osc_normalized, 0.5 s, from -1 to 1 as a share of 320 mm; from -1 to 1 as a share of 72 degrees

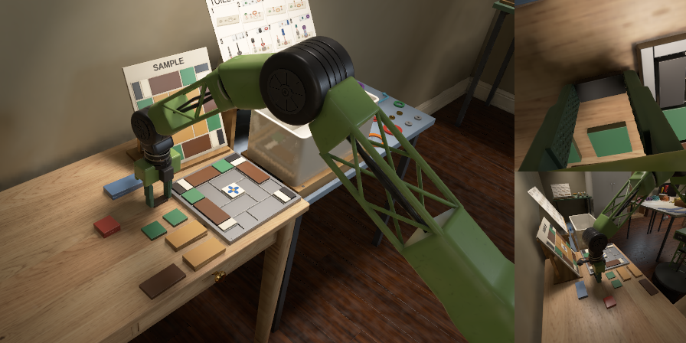R 1028 49 8, 0 0 -100, -4 -100 0, 46. Base. Camera 242 667 890, 48 -63 -61, -74 -66 10

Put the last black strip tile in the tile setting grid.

[-0.009, -0.003, 0.060, 0.000, 0.000, 0.000, 0.30, 0.000, 0.000, 0.000]
